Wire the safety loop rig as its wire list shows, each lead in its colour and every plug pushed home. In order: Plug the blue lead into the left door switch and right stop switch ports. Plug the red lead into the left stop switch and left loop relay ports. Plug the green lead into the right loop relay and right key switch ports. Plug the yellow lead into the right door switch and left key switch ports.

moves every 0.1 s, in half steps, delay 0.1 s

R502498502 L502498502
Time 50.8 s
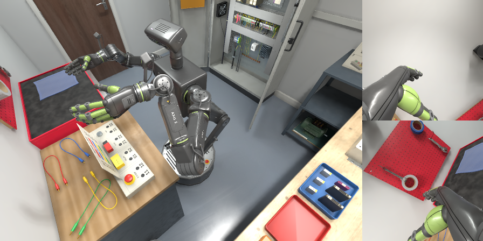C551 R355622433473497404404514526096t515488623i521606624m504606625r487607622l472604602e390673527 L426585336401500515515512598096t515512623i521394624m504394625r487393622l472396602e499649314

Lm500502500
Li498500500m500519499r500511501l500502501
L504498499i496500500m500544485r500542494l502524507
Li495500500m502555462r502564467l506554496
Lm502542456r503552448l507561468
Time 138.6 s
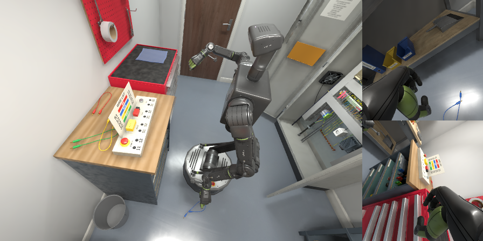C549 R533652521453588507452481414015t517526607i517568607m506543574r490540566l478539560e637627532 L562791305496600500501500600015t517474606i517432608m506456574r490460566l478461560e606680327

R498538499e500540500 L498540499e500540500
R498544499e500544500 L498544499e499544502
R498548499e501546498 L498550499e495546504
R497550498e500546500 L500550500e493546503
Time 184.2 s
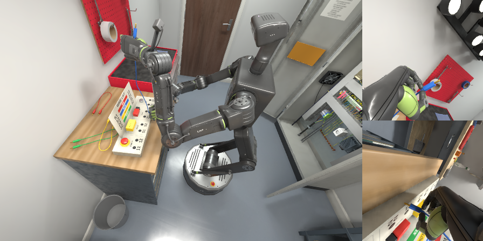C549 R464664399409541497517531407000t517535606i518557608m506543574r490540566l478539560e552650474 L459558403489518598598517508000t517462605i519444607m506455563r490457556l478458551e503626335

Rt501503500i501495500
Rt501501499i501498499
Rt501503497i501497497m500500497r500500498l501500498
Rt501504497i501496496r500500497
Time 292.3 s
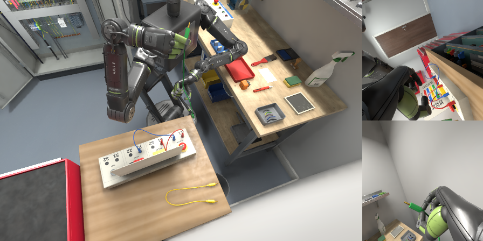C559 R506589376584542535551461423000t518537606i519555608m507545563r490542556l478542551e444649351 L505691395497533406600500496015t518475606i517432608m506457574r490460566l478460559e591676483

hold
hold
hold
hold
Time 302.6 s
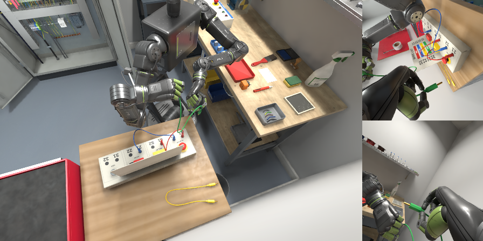C559 R501636362565572522572431512000t518537606i519555608m507545563r490542556l478542551e448689367 L530673369550540424583503556000t518465607i519446608m507455563r490457556l478458551e584662464

R480572509447470503500e439508535 L506492506e498488492
R480572509447470503500e439504535 Le498494496
R481572510446468501500e437502536
R478572510446468501500e438498537
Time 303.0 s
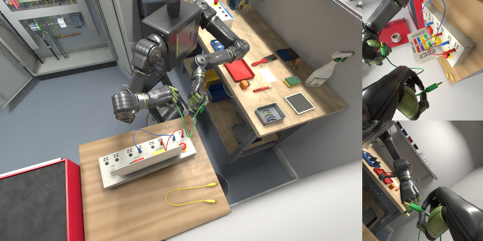C559 R497653363561579507565445552000t518537606i519555608m507545563r490542556l478542551e435691375 L532671370556541428578504563000t518465607i519446608m507455563r490457556l478458551e584659462

R478572510449470502500e439494539
R481568510451472501500e443490542
R484558508458476502500e454492536 L499498503500498500500
R486546508467480502500e468494529
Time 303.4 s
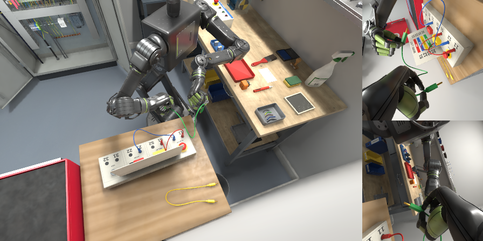C559 R492669364561579490550472582000t518537606i519555608m507545563r490542556l478542551e422691384 L532671370556541428578504563000t518465607i519446608m507455563r490457556l478458551e584659462

R491532505476486502500e476496519
R495518503485492501500e482494514
R497506504494496501500e490496507
hold
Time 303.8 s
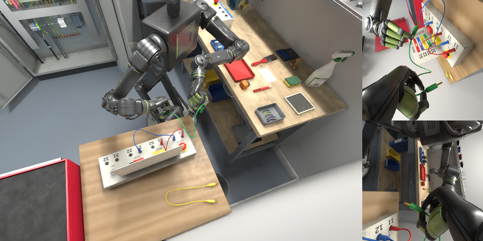C559 R490677364561577482541488591000t518537606i519555608m507545563r490542556l478542551e416689388 L532671370557541428577504563000t518465607i519446608m507455563r490457556l478458551e584659462

hold
R499498503
hold
hold
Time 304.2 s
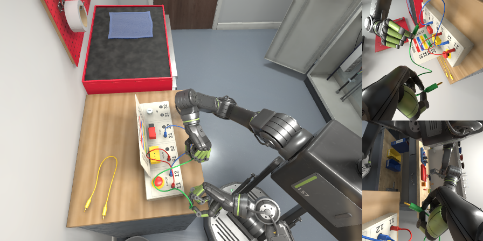C559 R522683319469577444580489441000t518537606i519555608m507545563r490542556l478542551e562694386 L518676277418541461545504411000t518465607i519446608m507455563r490457556l478458551e596664205

hold
R501498502500500503500 L503496500
hold
R503498500500500500500
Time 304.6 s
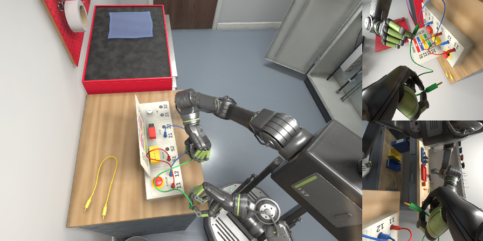C559 R521683319469577444580489441000t518537606i519555608m507545563r490542556l478542551e562695386 L518676277418541461545504411000t518465607i519446608m507455563r490457556l478458551e596664205

hold
hold
B499498499
B495490497
B490479494
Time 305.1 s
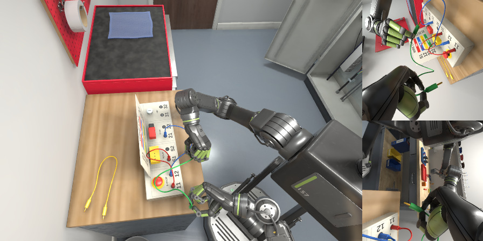C559 R521683319469577444580489441000t518537606i519555608m507545563r490542556l478542551e562695386 L518676277417541461544505411000t518465607i519446608m507455563r490457556l478458551e596664206

R501498507 B485469491
B481461488
B477454485
B475450484
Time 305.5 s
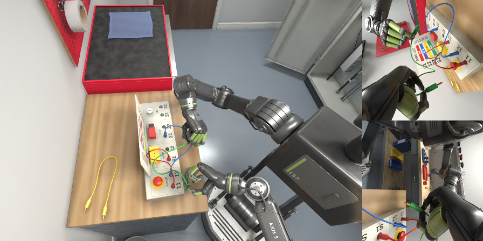C559 R518682338467577445578489438000t518537606i519555608m507545563r490542556l478542551e561695401 L513676297416541464542504409000t518465607i519446608m507455563r490457556l478458551e590664220

B475449484
B476451485
B477454485
B480459487
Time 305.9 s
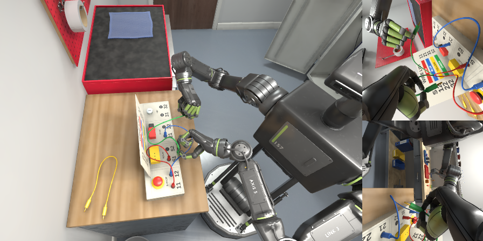C559 R514683368465577447575489435000t518537606i519555608m507545563r490542556l478542551e560695428 L507676327415541467537504407000t518465607i519446608m507455563r490457556l478458551e580664245

B483466489
B488475492
B493486495
hold
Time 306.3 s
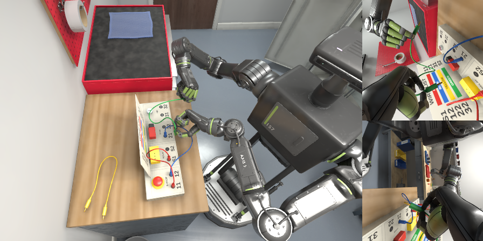C559 R513683386463577447573489432000t518537606i519555608m507545563r490542556l478542551e560694446 L504676345414541470535504406000t518465607i519446608m507455563r490457556l478458551e575664263

hold
hold
L498500501500502500500
hold
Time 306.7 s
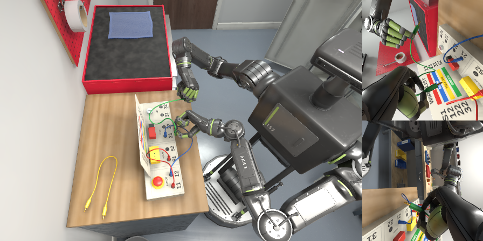C559 R513682385463577448573489432000t518537606i519555608m507545563r490542556l478542551e560694448 L505676343414541470534505406000t518465607i519446608m507455563r490457556l478458551e574664264

hold
hold
L505496496
hold
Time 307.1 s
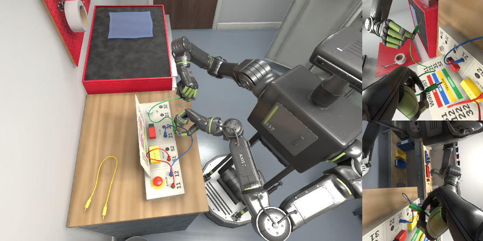C559 R512683386463577448573489432000t518537606i519555608m507545563r490542556l478542551e560695448 L504676345413541471534504406000t518465607i519446608m507455563r490457556l478458551e574664265

hold
L503498500
hold
hold
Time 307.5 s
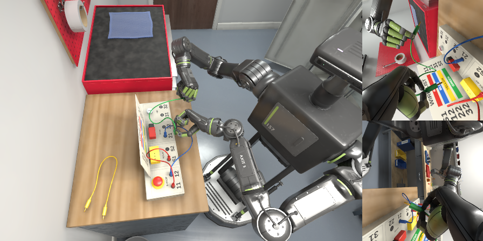C559 R512682386463577448573489432000t518537606i519555608m507545563r490542556l478542551e560694448 L504676345413541471534504406000t518465607i519446608m507455563r490457556l478458551e574664265

L499502498500498500500
L492510497497496500500
L479524494496494498500
L471538494496492498500
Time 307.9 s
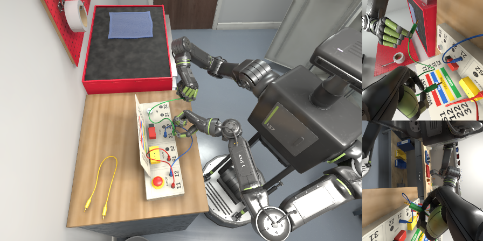C559 R512682386463577448573489432000t518537606i519555608m507545563r490542556l478542551e560694448 L502678344414541468536503407000t518465607i519446608m507455563r490457556l478458551e574665265

L468556493494492500500
L468570493494492500500
L478572496496494498500
L489564496
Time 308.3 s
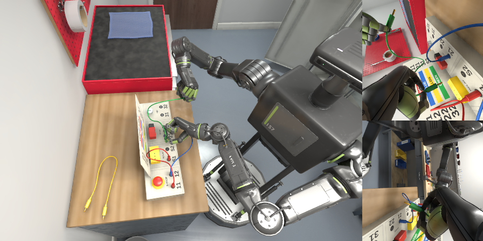C559 R512683386463577448573489432000t518537606i519555608m507545563r490542556l478542551e560694448 L495692343417540462541499409000t518465607i519446608m507455563r490457556l478458551e574670270

L497546497e513542512
L500530497e513538509
L502514499e508522506
hold
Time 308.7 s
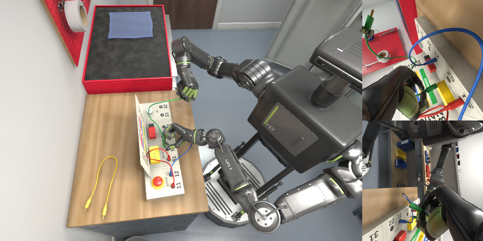C559 R512682386463577448573489432000t518537606i519555608m507545563r490542556l478542551e560695448 L494701342417541461542498409000t518465607i519446608m507455563r490457556l478458551e576678272

hold
L510500499
L516502500
L517504498
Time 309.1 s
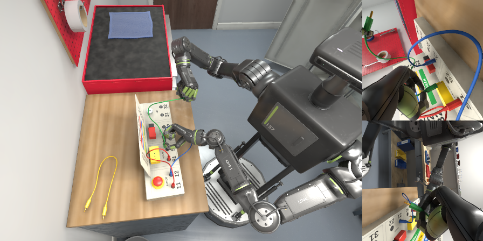C559 R512683386463577448573489432000t518537606i519555608m507545563r490542556l478542551e560695448 L495702342417541461542498409000t518465607i519446608m507455563r490457556l478458551e577680272

L514506498
L510506499
L506506500
L503506500
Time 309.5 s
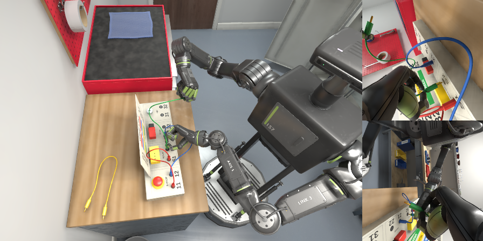C559 R512682386463577448573489432000t518537606i519555608m507545563r490542556l478542551e560695448 L497703342417541461542498409000t518465607i519446608m507455563r490457556l478458551e578681271

L503506500
L503504500
L501502502
L501500504
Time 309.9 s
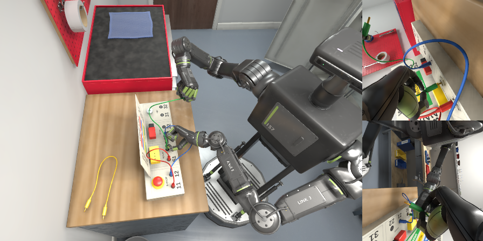C559 R512682386463577448573489432000t518537606i519555608m507545563r490542556l478542551e560695448 L497705342417541461542498409000t518465607i519446608m507455563r490457556l478458551e579682272

L501502504
L501506502
L502510499e508518509
hold
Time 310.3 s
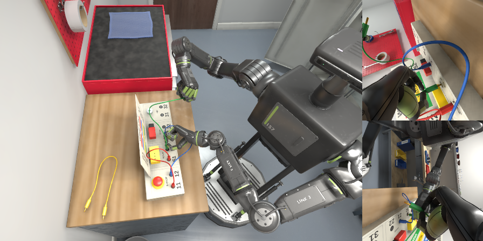C559 R512682386463577448573489432000t518537606i519555608m507545563r490542556l478542551e560695448 L496706343417540461542498409000t517465606i519446608m507455563r490457556l478458551e578683272

hold
L503502497
hold
Lt501493497i501508496
